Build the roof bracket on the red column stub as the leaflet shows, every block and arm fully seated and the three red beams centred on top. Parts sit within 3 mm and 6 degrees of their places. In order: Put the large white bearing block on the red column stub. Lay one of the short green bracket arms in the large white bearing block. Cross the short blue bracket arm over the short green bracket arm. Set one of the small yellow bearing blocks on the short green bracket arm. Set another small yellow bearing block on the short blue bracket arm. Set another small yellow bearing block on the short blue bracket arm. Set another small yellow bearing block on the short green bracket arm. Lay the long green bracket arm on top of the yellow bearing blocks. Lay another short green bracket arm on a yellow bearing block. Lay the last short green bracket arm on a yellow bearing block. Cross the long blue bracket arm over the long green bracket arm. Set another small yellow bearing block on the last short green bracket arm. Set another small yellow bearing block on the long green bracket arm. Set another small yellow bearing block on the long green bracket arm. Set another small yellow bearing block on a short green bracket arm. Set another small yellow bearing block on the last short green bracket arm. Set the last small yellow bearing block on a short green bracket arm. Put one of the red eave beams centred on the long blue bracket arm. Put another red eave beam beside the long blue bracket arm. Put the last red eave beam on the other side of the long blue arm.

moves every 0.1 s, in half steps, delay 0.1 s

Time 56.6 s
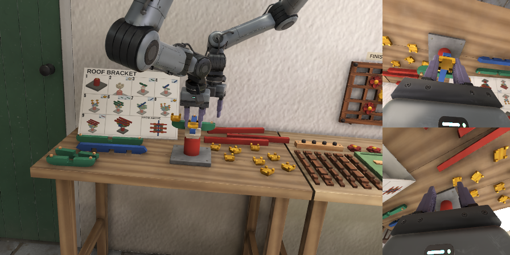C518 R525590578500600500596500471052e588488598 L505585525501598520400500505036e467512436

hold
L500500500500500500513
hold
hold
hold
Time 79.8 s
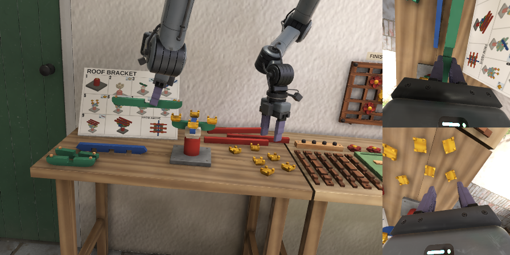C518 R573590521500600500554500416052e602498591 L470575555474596501502499600019e485522474

L595482470
L594480472499502502500
L592482472
L590488473e520500474
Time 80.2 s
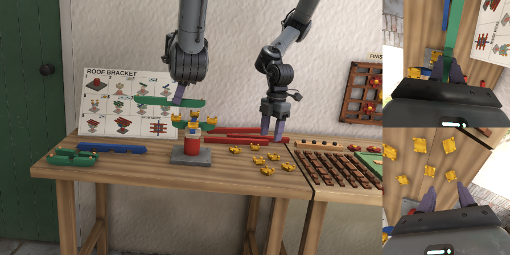C518 R573590521500600500554500416052e602498591 L492571548473596501504500600019e499523467

L580500475
L565510480501502498500
L544522488
L525532493
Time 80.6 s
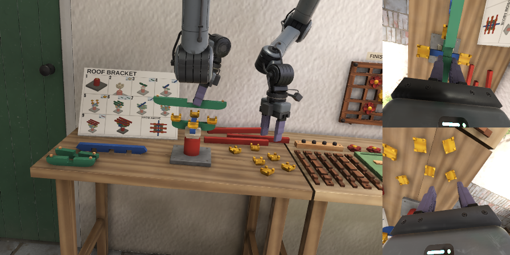C518 R573590521500600500554500416052e602498591 L509570543473596501504500600019e501523463

L508528497
L501518498
hold
L500502500
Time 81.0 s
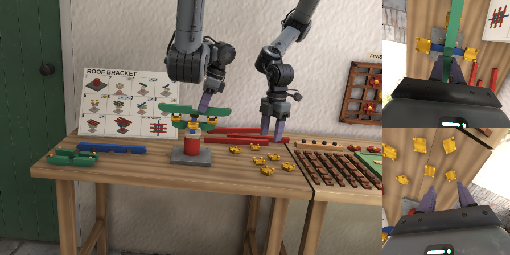C518 R573590521500600500554500416052e602498591 L512576542474597501504500600019e497523464

hold
hold
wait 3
L499500502
L498502504499502502500
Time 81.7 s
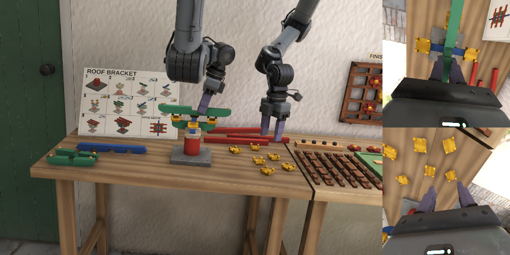C518 R573590521500600500554500416052e602498591 L512576542474597502505500600019e496523464

L498504504
L500508500
L500510500
L500510500
